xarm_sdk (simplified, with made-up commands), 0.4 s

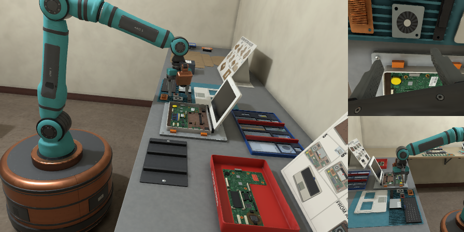R 269 595 49, 9 5 -99, 5 100 6, 75. Camera 1367 155 478, -84 33 -43, 32 94 9
arm.set_servo_cartesian([268.9, 594.7, 49.1, 176.8, 4.8, 177.0])
arm.set_gripper_position(578)

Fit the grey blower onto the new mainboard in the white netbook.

arm.set_servo_cartesian([228.2, 611.1, 40.1, 179.9, 0.4, 160.4])
